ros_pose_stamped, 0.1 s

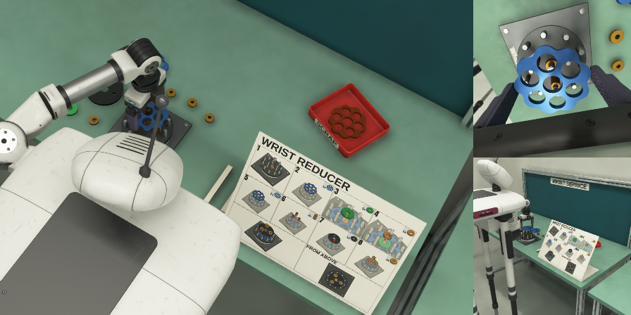R 542 222 120, 0 0 -100, 100 -1 0, 103. Base. Camera -302 -385 1791, 44 18 -88, 50 -86 7
pose: {position: {x: 0.5416, y: 0.2219, z: 0.1203}, orientation: {x: 0.711, y: 0.704, z: 0.001, w: 0.002}}
gripper: {position: 0.1025}
base: {forward: 0.0000, left: 0.0000, turn_left: 0.000}

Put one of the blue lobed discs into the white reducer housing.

pose: {position: {x: 0.5409, y: 0.2226, z: 0.1153}, orientation: {x: 0.711, y: 0.703, z: 0.000, w: 0.002}}
gripper: {position: 0.0927}
base: {forward: -0.0002, left: 0.0001, turn_left: 0.000}
